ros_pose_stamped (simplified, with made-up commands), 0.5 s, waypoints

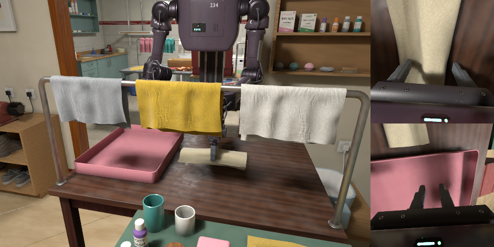R 456 -140 142, 34 0 -94, 94 0 34, 29. L 420 94 19, 0 0 -100, -100 0 0, 88. Base. Camera 1380 200 510, -91 -22 -35, -24 97 0
right_pose: {position: {x: 0.4563, y: -0.1395, z: 0.1419}, orientation: {x: 0.695, y: 0.697, z: 0.125, w: 0.122}}
right_gripper: {position: 0.0292}
left_pose: {position: {x: 0.4202, y: 0.0941, z: 0.0190}, orientation: {x: 0.707, y: -0.707, z: 0.000, w: 0.000}}
left_gripper: {position: 0.0875}
base: {forward: 0.0000, left: 0.0000, turn_left: 0.000}

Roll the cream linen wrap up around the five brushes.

right_pose: {position: {x: 0.4563, y: -0.1396, z: 0.1419}, orientation: {x: 0.695, y: 0.697, z: 0.125, w: 0.122}}
left_pose: {position: {x: 0.4208, y: 0.0942, z: 0.0149}, orientation: {x: 0.707, y: -0.707, z: 0.000, w: 0.000}}
